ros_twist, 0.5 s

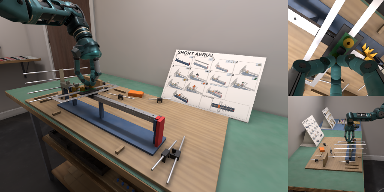R 574 107 146, 2 1 -100, -7 100 1, 4, tips 0 -10 152, 9 5 152, -9 5 153. Base. Camera 244 -362 315, 78 50 -38, 56 -83 5

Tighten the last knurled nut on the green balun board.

twist: {linear: {x: 0.000, y: 0.000, z: 0.017}, angular: {x: 0.01, y: 0.01, z: 0.51}}
gripper: {position: 0.006}
thumb: {thumb_x: 0.000, thumb_y: -0.003, thumb_z: 0.001}
index: {index_x: 0.000, index_y: 0.000, index_z: 0.000}
middle: {middle_x: 0.000, middle_y: 0.000, middle_z: 0.000}
cmd_vel: {linear: {x: 0.000, y: 0.000}, angular: {z: 0.000}}
